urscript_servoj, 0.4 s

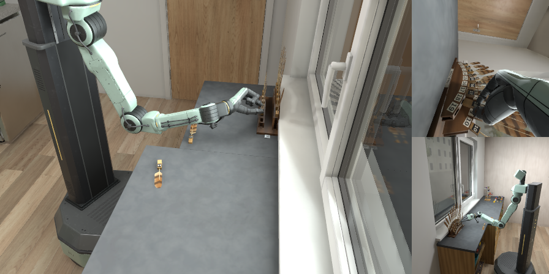R joints -18 17 95 72 -56 -117, 649 381 861, 73 57 -38, -41 81 43, 2, tips 20 42 148, 21 71 150, 8 54 76, -13 51 67. Torso joints 484. Base. Camera 1212 -868 1643, -46 68 -57, 83 56 1
servoj([-0.3107, 0.2939, 1.6529, 1.2503, -0.9856, -2.0443])
rq_move(251)
set_thumb([0.020, 0.042, 0.148])
set_index([0.021, 0.071, 0.150])
set_middle([0.008, 0.054, 0.076])
set_ring([-0.013, 0.051, 0.067])
set_torso([0.484])
set_base([0.000, 0.000, 0.0000])

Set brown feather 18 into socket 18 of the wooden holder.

servoj([-0.3165, 0.2885, 1.6366, 1.2586, -0.9743, -2.0641])
rq_move(255)
set_thumb([0.022, 0.054, 0.145])
set_index([0.023, 0.059, 0.146])
set_ring([-0.013, 0.050, 0.068])
set_base([0.000, 0.000, -0.0002])
